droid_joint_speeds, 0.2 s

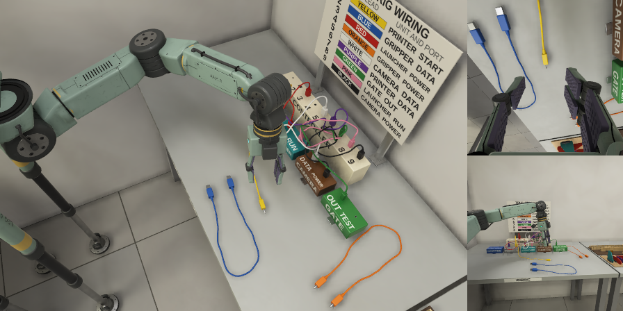R joints -23 98 80 84 -104 -92 40, 751 -236 137, -4 -19 -98, 97 -23 0, 56. Torso joints 592. Base. Camera 523 -655 896, 19 54 -82, 94 -33 0

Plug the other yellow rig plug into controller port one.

[-0.08, -0.35, 0.14, 0.27, 0.38, 0.26, -0.46, 0.53, 0.001, 0.000, 0.000, 0.00]
